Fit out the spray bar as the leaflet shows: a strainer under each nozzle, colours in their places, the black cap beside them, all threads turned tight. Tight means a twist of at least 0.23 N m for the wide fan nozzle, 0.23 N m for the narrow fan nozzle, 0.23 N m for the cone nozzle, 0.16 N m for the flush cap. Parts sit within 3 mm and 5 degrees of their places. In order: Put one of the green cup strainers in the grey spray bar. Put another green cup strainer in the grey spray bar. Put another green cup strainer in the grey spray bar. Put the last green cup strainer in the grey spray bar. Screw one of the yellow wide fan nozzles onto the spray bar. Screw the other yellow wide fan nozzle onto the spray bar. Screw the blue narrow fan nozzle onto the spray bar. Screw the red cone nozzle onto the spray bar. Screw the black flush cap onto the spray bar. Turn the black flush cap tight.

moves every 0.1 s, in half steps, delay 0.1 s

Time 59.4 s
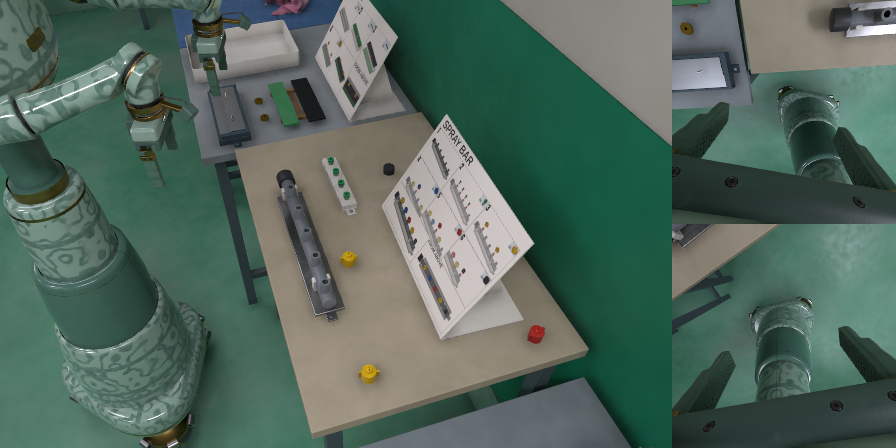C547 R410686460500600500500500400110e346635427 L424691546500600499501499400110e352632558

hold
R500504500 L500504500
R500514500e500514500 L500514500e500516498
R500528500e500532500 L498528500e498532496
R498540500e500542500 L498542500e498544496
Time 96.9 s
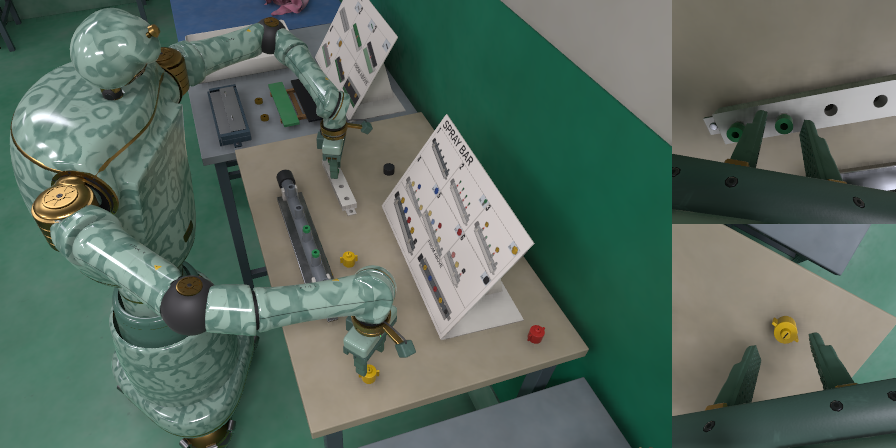C547 R511747383500600500443500417052e440681370 L494755533500600500486500401036e452683589

hold
hold
hold
L498496500
L498482500500500500495
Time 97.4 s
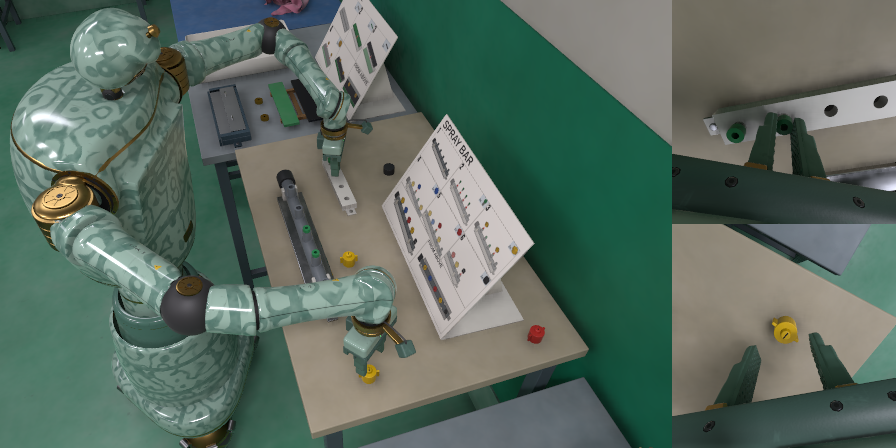C547 R511747383500600500443500418052e440681370 L494755532500600500486500401016e452683589

L500466500
L498442498
L493422487
L481420460
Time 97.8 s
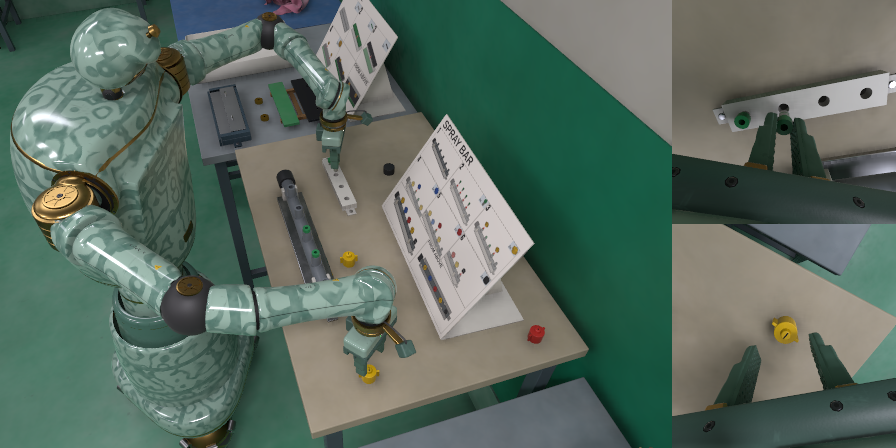C547 R511747383500600500443500418052e440681370 L494744532500600500486500401016e451678590

L467430433
L457448412
L451466404
L450480400
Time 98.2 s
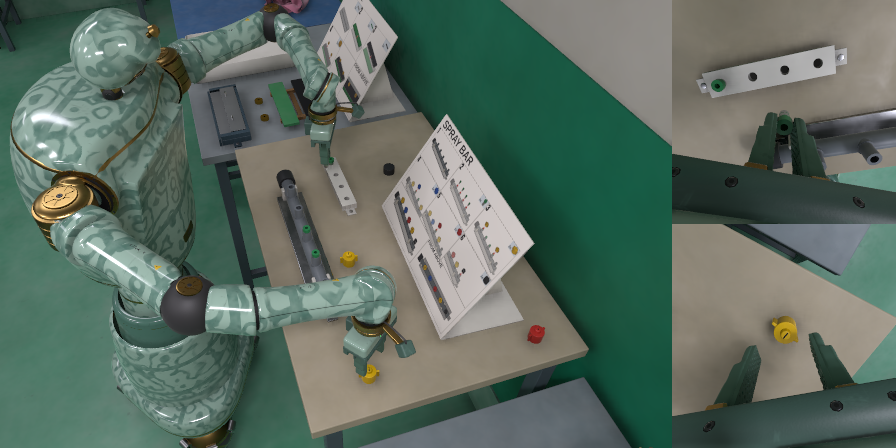C547 R511747383500600500443500418052e440681370 L486732515500600501486501401016e458670581

L448488398498500500500
L448494398
L452498402
L460498421
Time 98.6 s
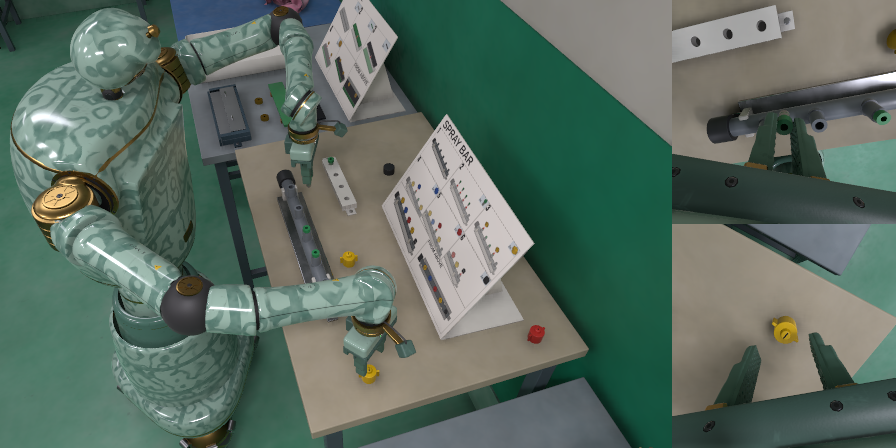C547 R511747383500600500443500418052e440681370 L475731493500600501487501401016e466666564

L470500443e516504449
L484500471e508506475
hold
L500498500
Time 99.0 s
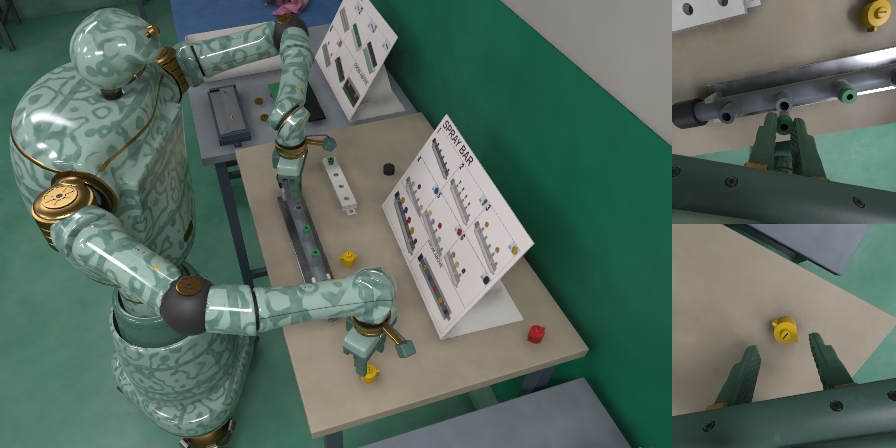C547 R511747383500600500444500417052e440681370 L471731485500600500486500401016e468666557

hold
hold
L500508500
L500520502
L498530502
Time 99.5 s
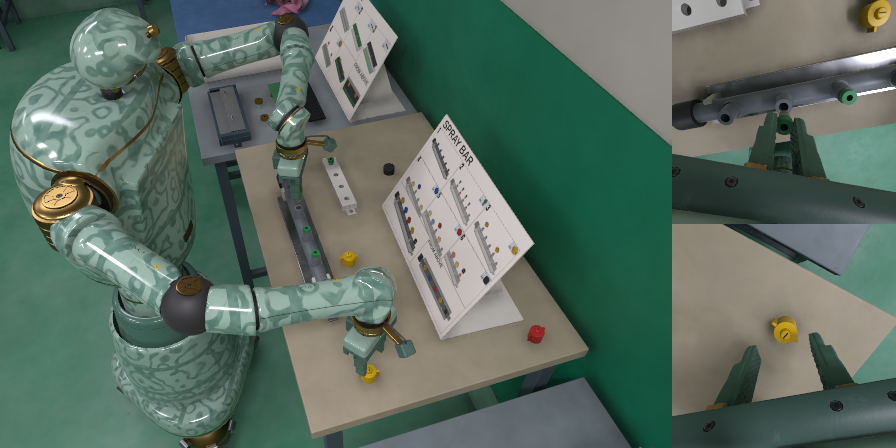C547 R511747383500600500443500418052e440681370 L472733485500600500486500401016e469667557

L498534500
L498534500
L498530500
L500522500
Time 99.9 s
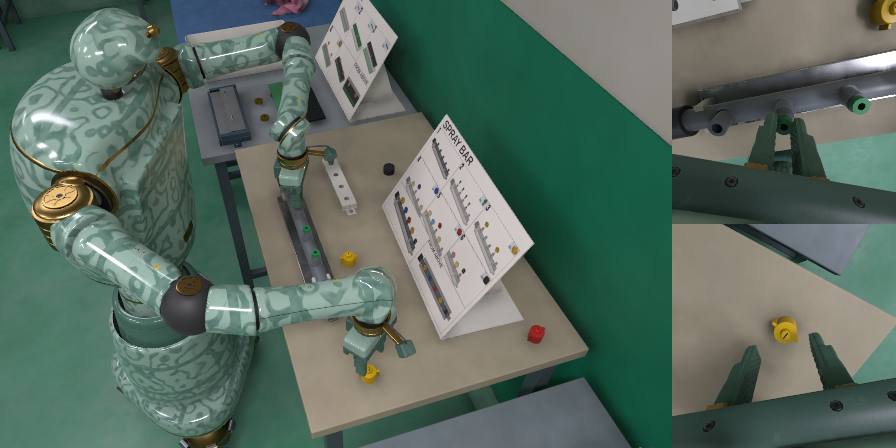C547 R511747383500600500443500418052e440681370 L471740485500600500486500401016e469672557

L498516500
hold
hold
hold
